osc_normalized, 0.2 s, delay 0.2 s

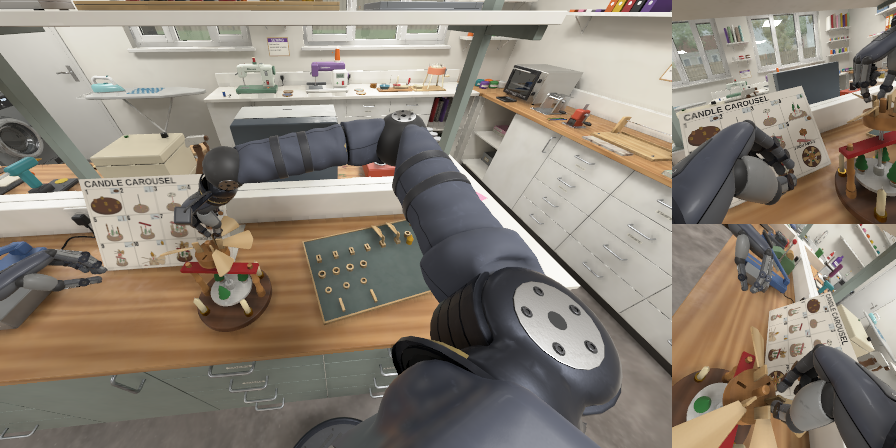R 596 -84 249, 7 -4 -100, 84 54 4, 4, tips 15 33 124, 16 60 126, 6 44 74, -10 41 65, -22 39 59. L 685 152 212, -9 -62 -78, -69 60 -40, 5, tips 15 -37 125, 21 -57 126, 4 -57 126, -12 -57 122, -28 -60 109. Base. Head -41 43. Camera 112 -55 638, 55 -48 -68, -66 -75 0

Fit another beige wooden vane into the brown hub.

[-0.027, -0.059, 0.114, 0.000, 0.000, 0.014, 0.66, 0.000, -0.044, 0.000, 0.000, 0.039, -0.004, 0.000, 0.000, 0.000, 0.000, 0.000, 0.000, 0.000, 0.000, 0.000, 0.000, 0.000, 0.000, 0.000, 0.000, 0.000, 0.89, 0.000, 0.000, 0.000, 0.000, 0.000, 0.000, 0.000, 0.000, 0.000, 0.000, 0.000, 0.000, 0.000, 0.000, 0.000, 0.000, 0.000, 0.000, 0.000, 0.000]
